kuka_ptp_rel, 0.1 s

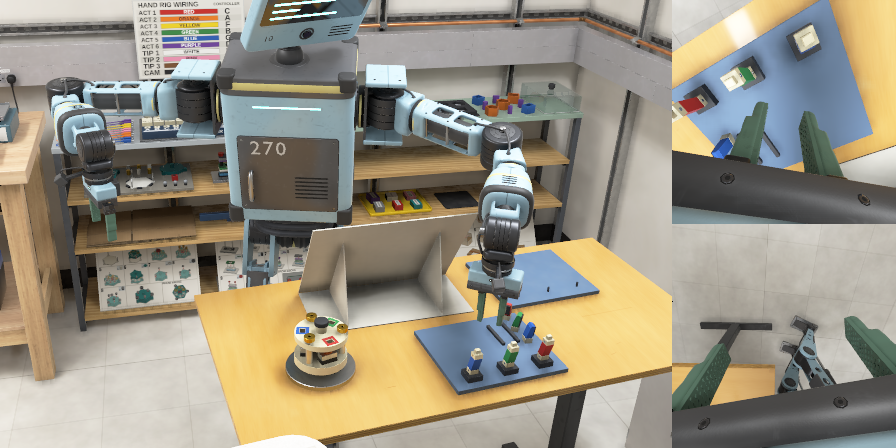R joints 98 92 -91 128 -94 86 91, 304 -431 225, 0 -1 -100, -81 -58 1, 110. L joints 96 59 -99 72 -88 74 -8, 511 489 143, 0 0 -100, -34 -94 0, 32. Torso joints 497. Base. Camera 1931 187 1074, -89 -3 -45, -4 100 2

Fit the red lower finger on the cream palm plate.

L: PTP_REL {A1 -0.78, A2 0.36, A3 0.43, A4 -3.38, A5 0.87, A6 -0.12, A7 2.49}
